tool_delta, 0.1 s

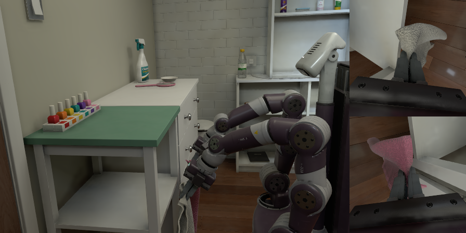R 53 534 1228, -53 84 10, -83 -54 14, 9. L 11 532 975, -54 83 11, 82 55 -15, 7. Base. Camera 1086, -1 25 97, 100 4 0

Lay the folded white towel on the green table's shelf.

R500500500500500500496 L499488504505500500498 B500500500
